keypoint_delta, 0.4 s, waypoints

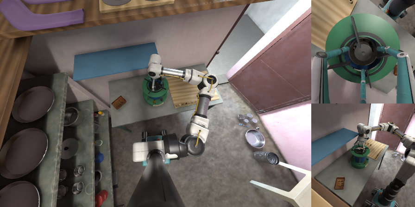R -7 839 510, 0 100 0, -96 0 -27, 101, tips 0 -58 200, 49 28 201, -48 28 201. Base. Camera 1076, 0 93 36, 100 0 0

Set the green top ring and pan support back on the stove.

R498513500571500520429500479t500466495i548527487m451530487 B500500500
